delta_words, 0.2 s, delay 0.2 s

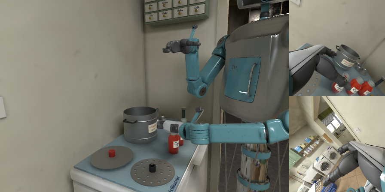R 149 -54 690, 10 12 -99, -99 9 -9, 96, tips 15 -12 123, 21 106 124, 4 106 125. L 125 297 772, 22 32 92, 97 2 -23, 96, tips 15 12 123, 21 -106 124, 4 -106 125. Base. Camera 504, -1 19 98, 100 4 0

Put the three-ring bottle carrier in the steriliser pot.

R right 0 L right 6 up 7 away 10 tipaway 3 cw 2 tipright 1t500500500i500500500m500500500 B500500500
